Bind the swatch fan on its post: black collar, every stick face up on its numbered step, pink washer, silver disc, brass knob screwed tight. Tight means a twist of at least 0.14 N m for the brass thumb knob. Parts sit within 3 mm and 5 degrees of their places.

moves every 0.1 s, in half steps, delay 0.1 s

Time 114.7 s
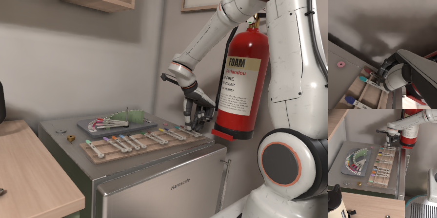C514 R539572472499600500577501564013t521549677i534583678m509583678r486557594l470556585e554455366

R496502496
R496504496
R498504496
R502504498t500504500i500496500m500497500
Rt500506500i500494500m500495500
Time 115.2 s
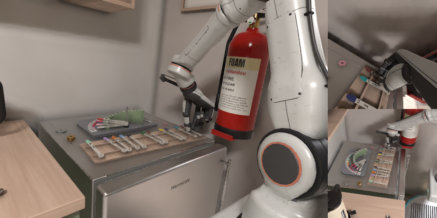C514 R538573472499600500577501564011t521550677i534583679m509583678r486557594l470556585e554456366

R502502500t500506500i500493500m500494500
Rt500502499i499497499m500498499
R500502498t501507497i499497498m500498498r500500499l500500499
Rt501512496i498495498m500496498r500500496l500500496
Rt502515496i499494498m500495498l501500496
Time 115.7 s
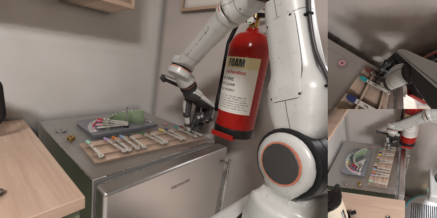C514 R538573472499600500577501564006t521552677i534579678m509580678r486557593l470556584e554456366

Rm500494497r500500496l501501496
Rr500500496l501501496
Rr500500496
Rr500501496l500501497
R502498498r500501496l500501497
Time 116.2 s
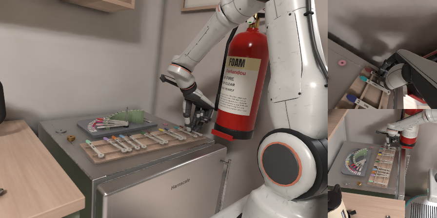C514 R538573472499600500577501564005t521553677i534579678m509580678r486557586l470557578e554456366

R502488498
R498472500r499501496l500501497
R480450500500496500500
R458434497500490500500
R430424496500484500500r500502498l500501498
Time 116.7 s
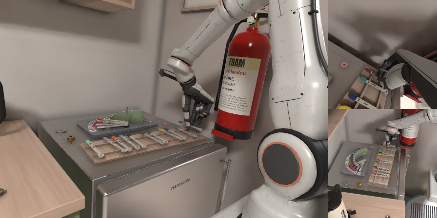C514 R534564472499600500575501566005t521553677i534579678m509580678r486558581l469559574e555454363

R406418495500478500500
R392424493500474500500
R382434494500472500500r499502499
R372458493500470502500
R364480494498468502500
